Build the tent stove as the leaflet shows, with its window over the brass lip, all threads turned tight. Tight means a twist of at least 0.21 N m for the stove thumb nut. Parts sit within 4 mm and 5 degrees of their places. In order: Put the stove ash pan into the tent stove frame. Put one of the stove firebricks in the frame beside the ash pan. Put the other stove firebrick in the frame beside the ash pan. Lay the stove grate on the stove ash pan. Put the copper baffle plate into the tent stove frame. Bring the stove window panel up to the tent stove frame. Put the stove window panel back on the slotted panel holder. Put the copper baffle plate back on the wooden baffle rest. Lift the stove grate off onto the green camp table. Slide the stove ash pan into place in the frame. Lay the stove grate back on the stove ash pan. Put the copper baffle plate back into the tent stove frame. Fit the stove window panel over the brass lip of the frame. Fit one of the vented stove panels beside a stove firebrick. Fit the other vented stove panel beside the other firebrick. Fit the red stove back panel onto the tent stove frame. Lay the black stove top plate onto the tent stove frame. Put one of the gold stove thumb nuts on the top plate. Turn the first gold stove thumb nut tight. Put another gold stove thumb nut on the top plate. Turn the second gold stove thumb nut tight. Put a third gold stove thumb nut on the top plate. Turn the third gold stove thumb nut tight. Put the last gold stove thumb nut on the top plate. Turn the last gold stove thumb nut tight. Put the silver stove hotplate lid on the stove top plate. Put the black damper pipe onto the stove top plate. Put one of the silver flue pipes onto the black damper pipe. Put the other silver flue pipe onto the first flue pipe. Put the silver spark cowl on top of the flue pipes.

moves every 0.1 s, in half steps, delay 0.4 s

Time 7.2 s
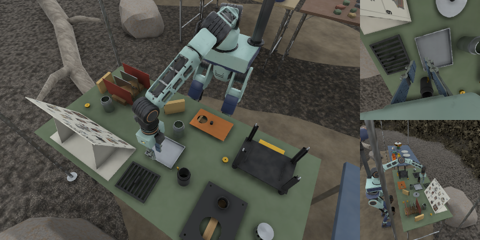C554 R474690345500600500551500586029e529589406

R501500498
R501498498
hold
hold
hold
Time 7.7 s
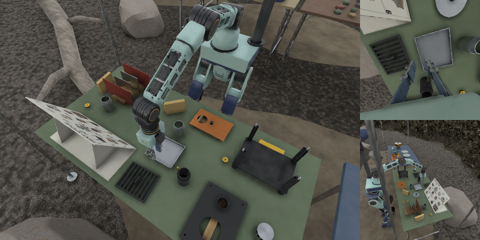C554 R474690345499600500551500586029e521585411

R497516501501498498500
R496534500
R497550501
R500554500
R500558500
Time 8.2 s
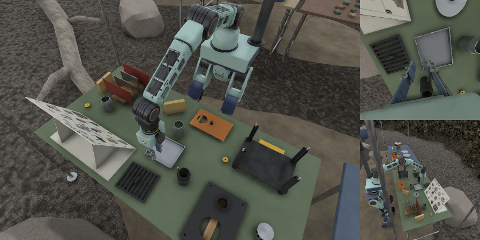C554 R475690345500600500551500586029e520585412

R500558500
R500546500
R500532500
R500518500
hold
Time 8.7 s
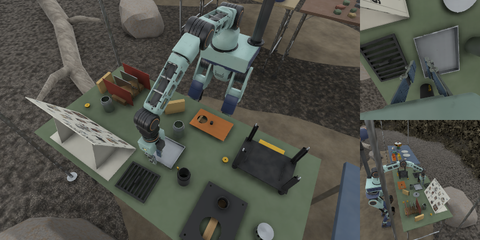C554 R474704345500600501550499587029e518594410

hold
hold
R502500501500500500470
hold
hold
hold
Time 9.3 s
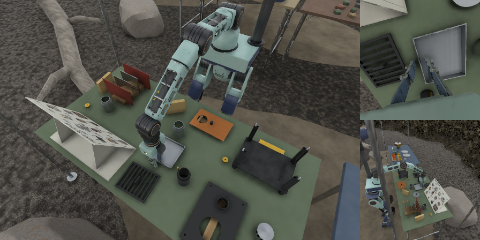C554 R474710345500600500550500587029e517599409

hold
hold
R498492499
R498478499
R500460500
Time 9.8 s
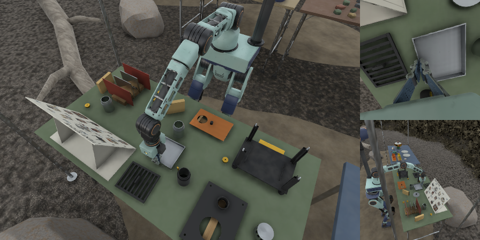C554 R474710345500600500550500587002e518599409

R500444500
R500428500
R500418500e501452516
R500420500e501456516
R499432502
